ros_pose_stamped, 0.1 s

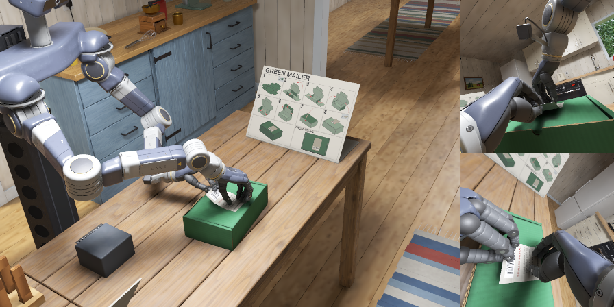R 642 -87 94, 6 -2 -100, 66 75 2, 20, tips 15 29 124, 21 64 125, 4 65 125, -13 65 121, -28 67 109. L 569 -66 108, 81 -31 -50, -56 -15 -81, 0, tips 15 -41 124, 21 -52 125, 4 -57 125, -13 -59 121, -28 -52 109. Base. Camera 981 -1242 959, -25 83 -50, 97 25 -6
right_pose: {position: {x: 0.6419, y: -0.0873, z: 0.0938}, orientation: {x: 0.351, y: 0.936, z: 0.002, w: 0.029}}
right_gripper: {position: 0.0203}
right_thumb: {thumb_x: 0.0147, thumb_y: 0.0290, thumb_z: 0.1241}
right_index: {index_x: 0.0210, index_y: 0.0638, index_z: 0.1254}
right_middle: {middle_x: 0.0041, middle_y: 0.0647, middle_z: 0.1255}
right_ring: {ring_x: -0.0126, ring_y: 0.0652, ring_z: 0.1214}
right_little: {little_x: -0.0278, little_y: 0.0674, little_z: 0.1091}
left_pose: {position: {x: 0.5688, y: -0.0661, z: 0.1081}, orientation: {x: -0.608, y: 0.616, z: -0.454, w: 0.210}}
left_gripper: {position: 0.0000}
left_thumb: {thumb_x: 0.0148, thumb_y: -0.0413, thumb_z: 0.1239}
left_index: {index_x: 0.0214, index_y: -0.0523, index_z: 0.1248}
left_middle: {middle_x: 0.0037, middle_y: -0.0566, middle_z: 0.1254}
left_ring: {ring_x: -0.0129, ring_y: -0.0589, ring_z: 0.1208}
left_little: {little_x: -0.0279, little_y: -0.0517, little_z: 0.1091}
base: {forward: 0.0000, left: 0.0000, turn_left: 0.000}

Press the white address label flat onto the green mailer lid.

right_pose: {position: {x: 0.6415, y: -0.0879, z: 0.0910}, orientation: {x: 0.351, y: 0.936, z: 0.001, w: 0.028}}
right_gripper: {position: 0.0218}
right_thumb: {thumb_x: 0.0151, thumb_y: 0.0291, thumb_z: 0.1244}
right_index: {index_x: 0.0210, index_y: 0.0654, index_z: 0.1255}
right_ring: {ring_x: -0.0126, ring_y: 0.0657, ring_z: 0.1219}
right_little: {little_x: -0.0277, little_y: 0.0673, little_z: 0.1091}
left_pose: {position: {x: 0.5691, y: -0.0661, z: 0.1080}, orientation: {x: -0.609, y: 0.616, z: -0.454, w: 0.209}}
left_gripper: {position: 0.0025}
left_thumb: {thumb_x: 0.0148, thumb_y: -0.0388, thumb_z: 0.1240}
left_index: {index_x: 0.0213, index_y: -0.0554, index_z: 0.1248}
left_middle: {middle_x: 0.0037, middle_y: -0.0596, middle_z: 0.1254}
left_ring: {ring_x: -0.0129, ring_y: -0.0625, ring_z: 0.1208}
left_little: {little_x: -0.0279, little_y: -0.0553, little_z: 0.1091}
base: {forward: -0.0001, left: 0.0000, turn_left: 0.000}
